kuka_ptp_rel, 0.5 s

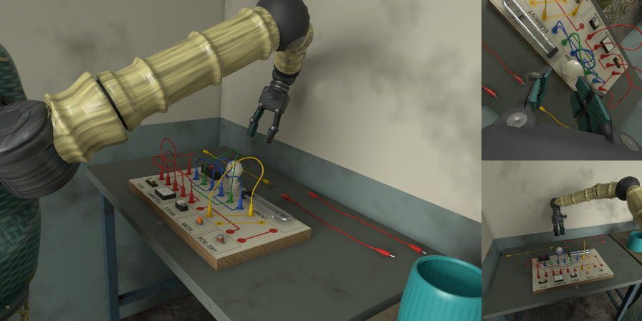R joints 122 32 39 73 -35 -88 14, 823 -298 210, -37 18 -91, -4 98 20, 46. Torso joints 574. Base. Camera -362 -818 566, 85 42 -33, 46 -89 5

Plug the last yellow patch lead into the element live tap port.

PTP_REL {A1 -11.06, A2 -16.74, A3 -6.11, A4 -16.39, A5 -18.17, A6 -14.26, A7 -22.97}
GRIP(49.5)
